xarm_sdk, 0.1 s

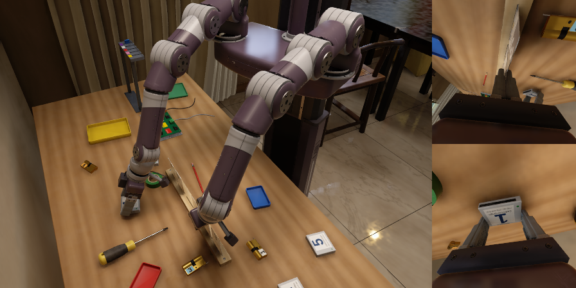R 589 -183 25, 33 -26 -91, 61 79 0, 69. L 502 87 81, -27 -44 -86, 92 -37 -10, 4. Base. Camera 948 527 868, -58 -51 -63, -65 76 -1
right.set_servo_cartesian([588.6, -183.2, 24.5, -179.8, 25.0, 142.2])
right.set_gripper_position(628)
left.set_servo_cartesian([502.1, 87.0, 80.6, -173.2, 30.3, 71.7])
left.set_gripper_position(36)
base.move(0.0, 0.0, 0.0)

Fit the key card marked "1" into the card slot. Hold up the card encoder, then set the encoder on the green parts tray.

right.set_servo_cartesian([589.1, -182.9, 52.3, -179.8, 25.0, 142.2])
right.set_gripper_position(536)
left.set_servo_cartesian([504.2, 86.3, 101.5, -173.2, 30.3, 71.7])
left.set_gripper_position(0)
base.move(0.1, -0.1, 0.0)
